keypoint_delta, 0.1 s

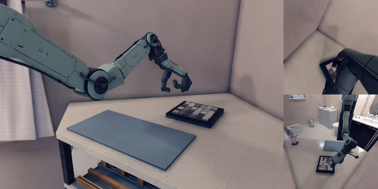R 156 289 927, 1 100 -1, 100 -1 -6, 29, tips 21 23 129, 22 90 131, 8 53 89, -13 48 80. Base. Camera 362, 0 31 95, 100 1 0

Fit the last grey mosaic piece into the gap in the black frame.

R493501506493499497503500503t500500500i500500500m500500500r500500500 B500500500
